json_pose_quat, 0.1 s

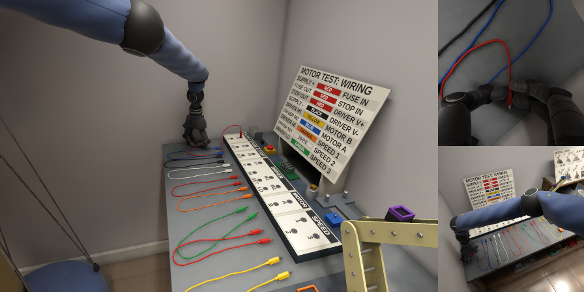R 825 127 3, -1 7 -100, -50 86 6, 6, tips 0 -17 158, 15 7 160, -15 14 160. Base. Camera 543 -840 538, 34 81 -47, 92 -39 0
{"arm": {"position": [0.825, 0.127, 0.003], "rotation": [0.004, -0.262, 0.965, 0.034], "gripper": 0.006, "thumb": [0.000, -0.017, 0.158], "index": [0.015, 0.007, 0.160], "middle": [-0.015, 0.014, 0.160]}, "base": [0.000, 0.000, 0.000]}

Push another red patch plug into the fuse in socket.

{"arm": {"position": [0.825, 0.127, 0.001], "gripper": 0.000, "thumb": [0.000, -0.013, 0.157], "index": [0.015, 0.007, 0.159], "middle": [-0.015, 0.011, 0.159]}}
